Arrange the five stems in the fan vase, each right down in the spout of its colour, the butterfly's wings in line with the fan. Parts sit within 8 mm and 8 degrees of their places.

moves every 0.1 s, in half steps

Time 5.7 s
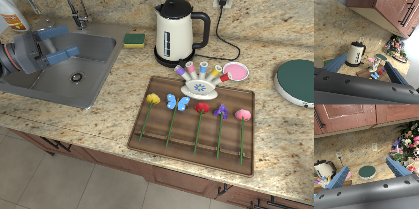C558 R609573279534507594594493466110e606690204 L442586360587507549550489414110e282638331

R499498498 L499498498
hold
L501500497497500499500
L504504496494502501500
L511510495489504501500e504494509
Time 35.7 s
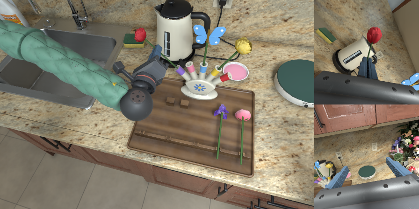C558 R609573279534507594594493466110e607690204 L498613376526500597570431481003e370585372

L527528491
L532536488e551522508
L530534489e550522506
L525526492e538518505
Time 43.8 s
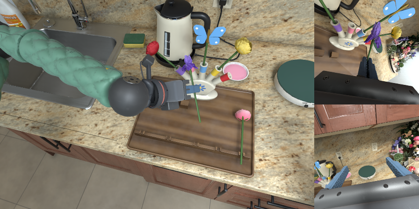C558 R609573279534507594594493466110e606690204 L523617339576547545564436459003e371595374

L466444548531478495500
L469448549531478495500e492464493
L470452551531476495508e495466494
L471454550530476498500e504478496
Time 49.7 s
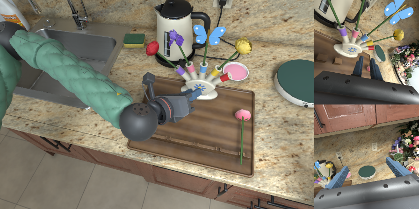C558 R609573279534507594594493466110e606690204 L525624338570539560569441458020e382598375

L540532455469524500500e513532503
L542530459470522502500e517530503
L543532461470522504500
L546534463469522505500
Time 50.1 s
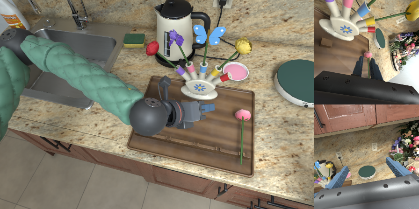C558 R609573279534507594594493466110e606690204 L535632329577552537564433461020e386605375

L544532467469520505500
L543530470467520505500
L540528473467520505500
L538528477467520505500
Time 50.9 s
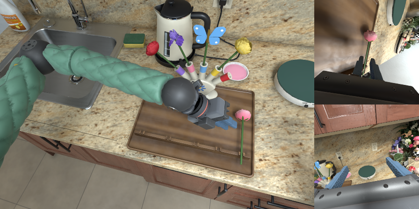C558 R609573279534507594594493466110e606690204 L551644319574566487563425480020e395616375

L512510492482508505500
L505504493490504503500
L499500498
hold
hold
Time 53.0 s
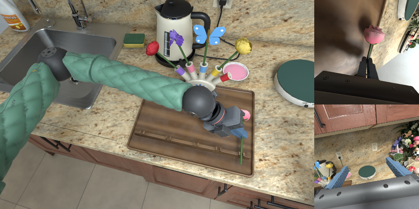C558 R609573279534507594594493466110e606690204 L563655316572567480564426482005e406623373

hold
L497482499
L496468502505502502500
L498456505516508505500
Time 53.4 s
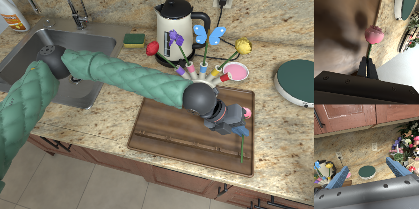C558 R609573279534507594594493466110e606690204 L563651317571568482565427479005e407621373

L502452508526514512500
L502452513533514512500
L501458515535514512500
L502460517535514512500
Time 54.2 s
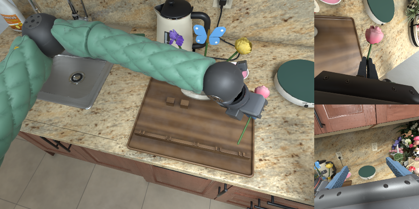C558 R609573279534507594594493466110e606690204 L566634324558581507565459436004e416590369

L506458526537510506500e524442481
L505464527537510506500e523448479
L505462529537510506500
L506462530537508506500
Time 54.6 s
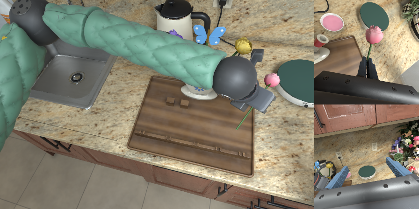C558 R609573279534507594594493466110e606690204 L568626331556579525561481423004e419576364

L506462530538506504500
L506464530538506504497
L506468530538506504500
L506468530539504503500
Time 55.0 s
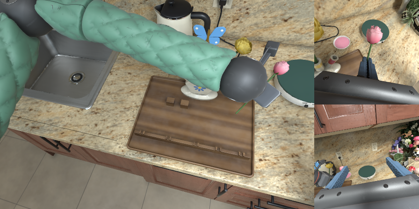C558 R609573279534507594594493466110e606690204 L570620338555571544557506418003e422566360

L506470530539502503500
L505472529538502504500
L506472530538502505500
L505474531540500504508
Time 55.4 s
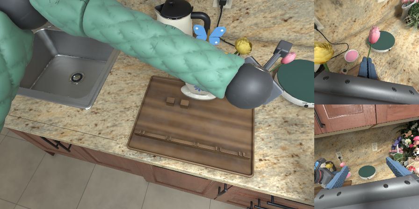C558 R609573279534507594594493466110e606690204 L572614345554557561556530423001e425557354

L505478527539498503500e533470472
L502480526539498503500
L502482526538496505500
L501486524538494505508
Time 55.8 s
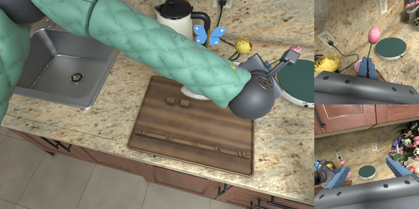C558 R609573279534507594594493466110e606690204 L573611351551538577556553436002e430549348

L500488522536494504500
L501492520528496502500
L498494519519496502500
L496494511510498502500
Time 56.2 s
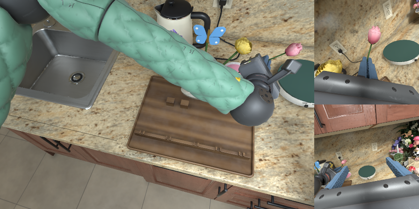C558 R609573279534507594594493466110e606690204 L574610355548524584556565449003e436546344

L496494502503500501508
L496496497
hold
hold
hold
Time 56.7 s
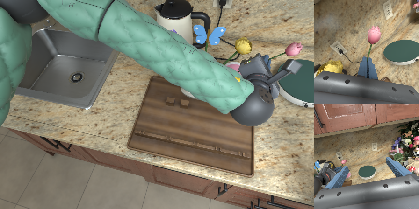C558 R609573279534507594594493466110e606690204 L574610355548524584556565449003e436546343

L492506502
L484516504499498498500
L478520505
L475522504
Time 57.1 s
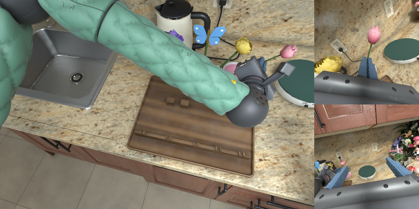C558 R609573279534507594594493466110e606690204 L572613356548524585557565449003e435547345

L467530505
L462536508
L462534508
L468526507
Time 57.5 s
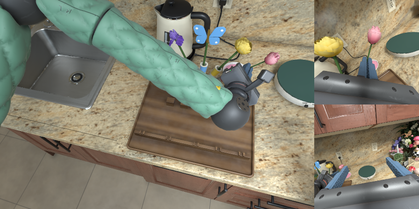C558 R609573279534507594594493466110e606690204 L565621358548524585557565449003e431550348

L479514504
L488506499
hold
L497498499
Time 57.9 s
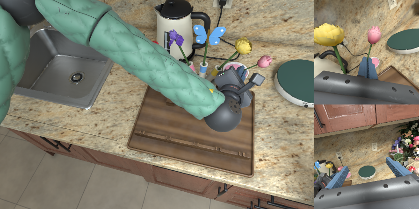C558 R609573279534507594594493466110e606690204 L562623358548524585557565449003e430551349

hold
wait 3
L496496497502500499517
hold
L497496499500500500500
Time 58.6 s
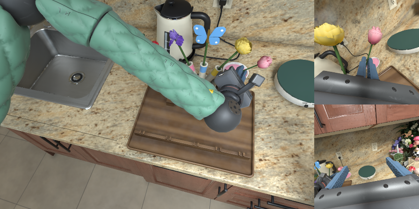C558 R609573279534507594594493466110e606690204 L562623358548523585557565450017e430551349

hold
hold
hold
L489492483
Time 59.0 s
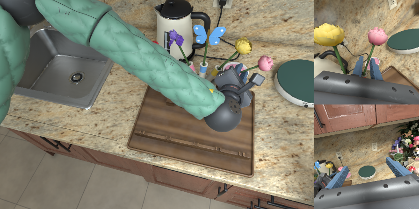C558 R609573279534507594594493466110e606690204 L562623359548524585557565450020e430551349

L479488463
L472480440e508482485
L469472421
L470470410
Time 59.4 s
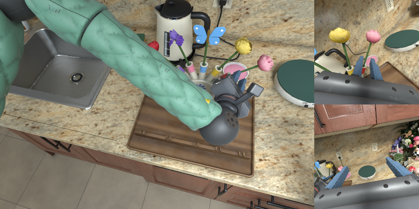C558 R609573279534507594594493466110e606690204 L557620347548524585557565450020e429546346

L475472414
L480478429
L486484449
L491490473
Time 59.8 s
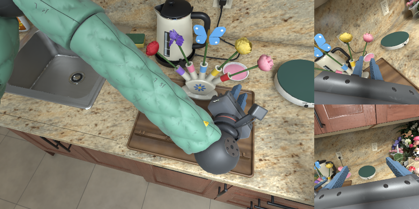C558 R609573279534507594594493466110e606690204 L553615332548524585557565450020e431541342

hold
hold
L500500513
L501504529
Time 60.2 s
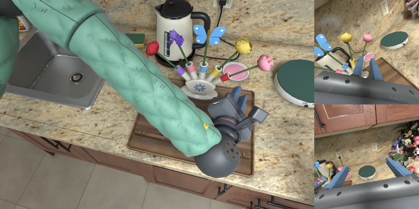C558 R609573279534507594594493466110e606690204 L553615332548524585557565450020e431541342

L503510546
L504516556500502500500
L504514556
L505512551
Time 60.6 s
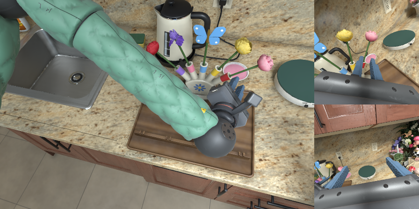C558 R609573279534507594594493466110e606690204 L554619343548524584557565449020e428545346

L517514552
L528516555
L528514551
L522508543500502500497
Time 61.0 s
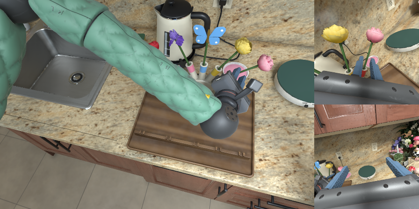C558 R609573279535507594594493466110e606690204 L560623355548524584557565449020e429549349

L511502526500502500496
L501498515502500499500
L497496504502500499497
hold
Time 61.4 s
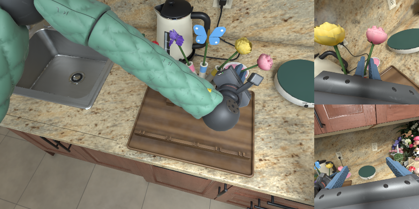C558 R609573279534507594594493466110e606690204 L562623359549523584556565449013e429551350

L497496499500500500497
hold
L497496499500500500497
hold
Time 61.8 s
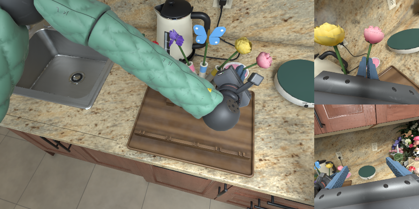C558 R609573279534507594594493466110e606690204 L562623359549524584556565449005e429551350

hold
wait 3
L503492496
L509484496
L519472493
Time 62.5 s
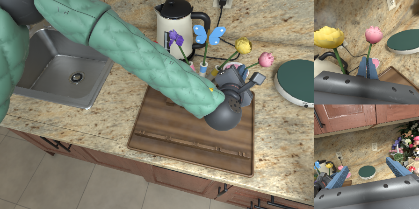C558 R609573279534507594594493466110e606690204 L563622359549524584556565449005e430550349

L527464491
L535456489e532492479
L537454488
L534456487
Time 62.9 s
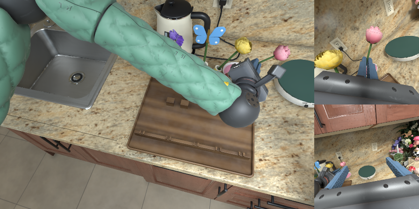C558 R609573279535507594594493466110e606690204 L571614357549524584556565449004e434547345

L526462489
L512476483496500497500
L495490473491498496500
L485498465479496495500
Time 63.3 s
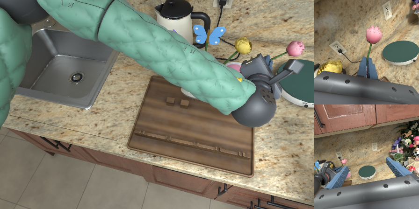C558 R609573279534507594594493466110e606690204 L574609353548526584557563448004e436546343

L481500462469496491500
L478504464466496490500
L472510467465494488500
L471512470463494489500
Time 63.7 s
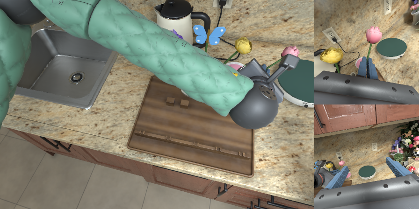C558 R609573279534507594594493466110e606690204 L570611345548542577563545437004e431550348

L470512471464494491500
L465514471464494491500
L463516471465496488500
L462520474465496488500
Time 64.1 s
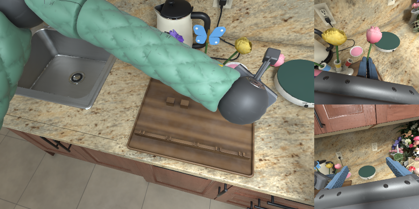C558 R609573279534507594594493466110e606690204 L563614339548558565568522430004e423557355

L461522475465494488500e469544531
L462522477464494491500
L460522478464494491500
L458526479464494491500
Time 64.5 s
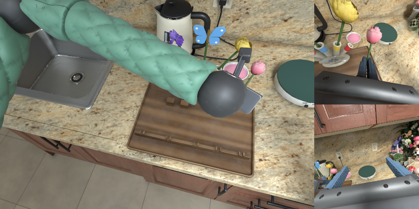C558 R609573279534507594594493466110e606690204 L555620335550570550572498431004e414565362

L459526480465496488500
L459528480465496488500
L460530482466494490500
L462532481464494491500
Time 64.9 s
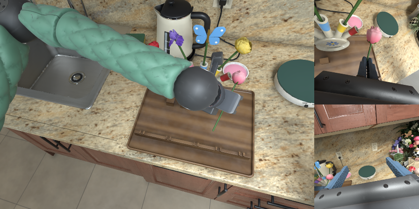C558 R609573279534507594594493466110e606690204 L546627331554577533574475437004e403578369

L464530482464496491500
L464530487466496490500
L464532487465494488500
L467532488465494488500
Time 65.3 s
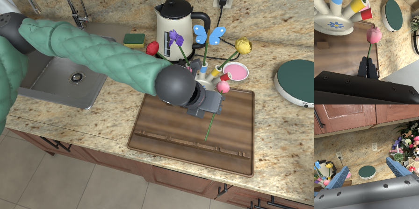C558 R609573279534507594594493466110e606690204 L539634328559579514573454450004e392593374

L470532488466496490500
L472534489466496490500e457574508
L475534490463494489500e453574505
L480534492463494489500
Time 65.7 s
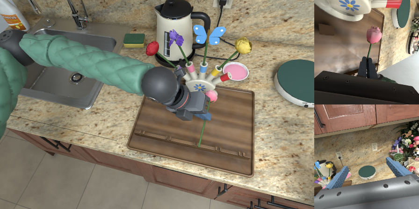C558 R609573279534507594594493466110e606690204 L533642326565576496571438467004e381608376

L483536493466496490500
L487536496477498494500
L489536496489498496500
L496522496
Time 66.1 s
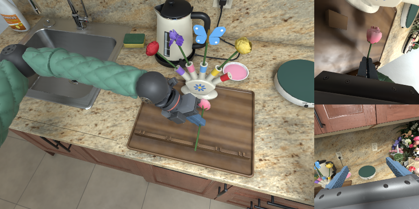C558 R609573279534507594594493466110e606690204 L530650325568571484569430481004e375621376

L496504497499500498500
hold
hold
L495502498502498499500
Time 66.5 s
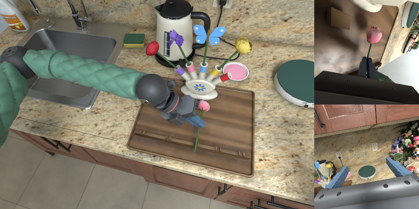C558 R609573279534507594594493466110e606690204 L530651325569571484568429481004e374622376

L495506498504494500500
L496510500
L497510499
L497508499
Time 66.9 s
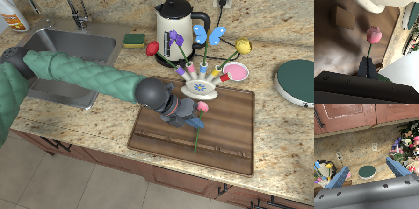C558 R609573279534507594594493466110e606690204 L530653325569571487569430482004e374623376

L497504499
hold
hold
hold
L497496499500500500516
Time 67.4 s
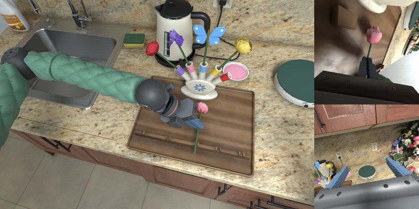C558 R609573279534507594594493466110e606690204 L530655325569571487569430482004e374623375

hold
hold
hold
hold
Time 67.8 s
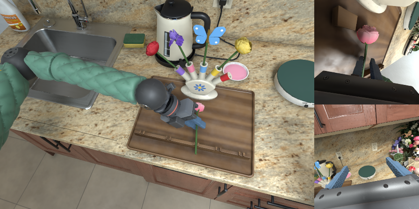C558 R609573279534507594594493466110e606690204 L530655325569571487569430482020e374623375

hold
hold
hold
L487490500
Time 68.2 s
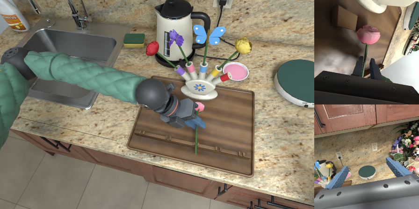C558 R609573279534507594594493466110e606690204 L530655325569571487569430482020e374623375

L475482504502500499500
L468472507508496494500
L467466510515490490500
L470468515521486489500
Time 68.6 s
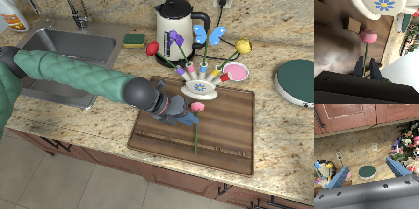C558 R609573279534507594594493466110e606690204 L523649328573568496566428479020e367621375

L473470518525482487500
L475472522526480485500
L474472524526478485500
L474472524527478487500
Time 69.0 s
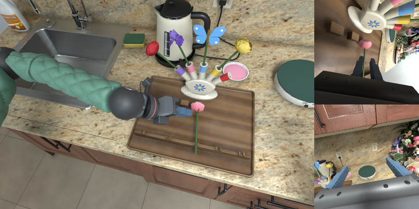C558 R609573279534507594594493466110e606690204 L518643333579559520562425475020e362621374

L473470527527478487500
L472468530525476487500
L472468530525476487500
L475470530525476487500
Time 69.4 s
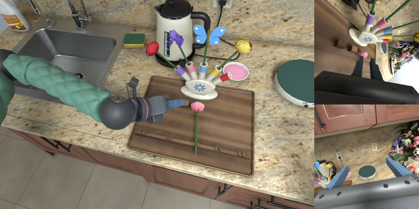C558 R609573279534507594594493466110e606690204 L513637339578545543559425471020e359623374

L473470531525474487500
L473472531524474490500
L475472530524472490500e513504503
L478472531524472490500e521498503
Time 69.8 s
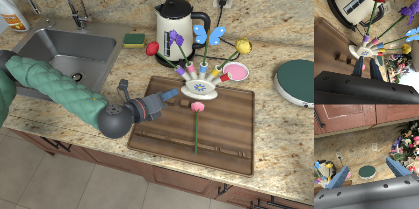C558 R609573279534507594594493466110e606690204 L508631347571529565559425470020e360624374

L478474531524472490500e524500504
L478480531523472493500e524508504
L481476530524472495500
L483478524524472495500
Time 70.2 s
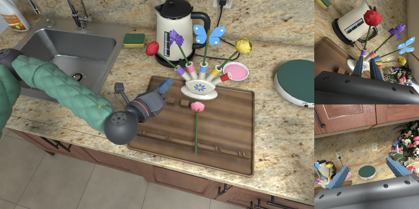C558 R609573279534507594594493466110e605690204 L504627353557513581561427469020e366623375

L485482523524470495500
L488482524522470495500
L488486521523472497500
L492490515519476497500
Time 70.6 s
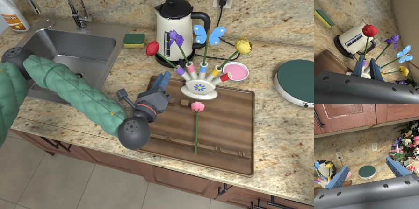C558 R609573279534507594594493466110e605690204 L502624359539496592565431470020e374623375

L496492513513482498500
L496494506506492499500
hold
hold
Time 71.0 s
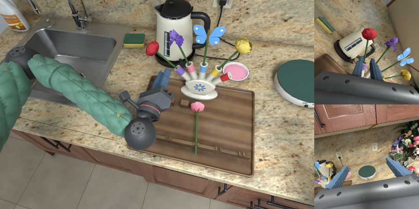C558 R609573279534507594594493466110e605690204 L502623360533492594567431471020e378622376

hold
L507498528e497494499
L514498555498498501500
L515496557
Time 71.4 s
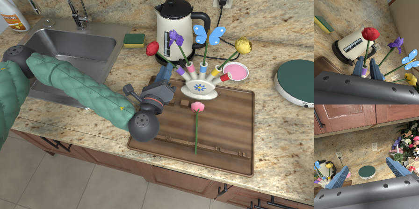C558 R609573279534507594594493466110e606690204 L504623368532493594567431472020e377621376

L514494546500500500497
L510492529500500500496
L504492513500500500497
hold
